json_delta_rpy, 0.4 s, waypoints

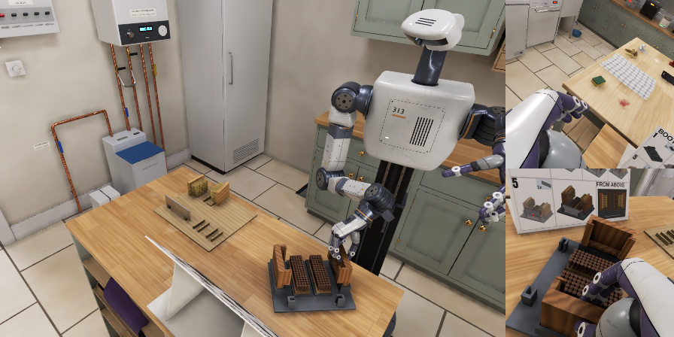R 434 -67 110, 32 18 -93, 52 -85 1, 14, tips 15 31 124, 24 61 126, 6 61 124, -10 43 56, -22 42 51. L 506 140 494, 46 -68 -57, -76 -63 15, 96, tips 15 12 123, 21 -106 124, 4 -106 125, -13 -107 122, -28 -104 102. Base. Camera 1189 -3 867, -75 -40 -53, -49 87 3

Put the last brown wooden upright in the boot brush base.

{"right": {"position": {"x": -0.3, "y": 0.4, "z": 0.1}, "rotation": {"roll": -0.1, "pitch": 0.0, "yaw": 0.0}, "grip": 0.00, "thumb": {"thumb_x": 3.1, "thumb_y": 22.8, "thumb_z": -8.1}, "index": {"index_x": -2.1, "index_y": -12.7, "index_z": -4.7}, "middle": {"middle_x": -1.0, "middle_y": -11.3, "middle_z": -4.3}, "ring": {"ring_x": -0.5, "ring_y": -0.5, "ring_z": 0.4}, "little": {"little_x": 0.8, "little_y": -0.4, "little_z": 0.4}}, "left": {"position": {"x": -0.3, "y": 0.0, "z": -0.1}, "thumb": {"thumb_x": 0.0, "thumb_y": -0.1, "thumb_z": 0.0}, "index": {"index_x": 0.0, "index_y": 0.1, "index_z": 0.0}, "middle": {"middle_x": 0.0, "middle_y": 0.1, "middle_z": 0.0}, "little": {"little_x": 0.0, "little_y": 0.1, "little_z": 0.0}}, "base": {"forward": 0.0, "left": 0.1, "turn_left": 0.0}}
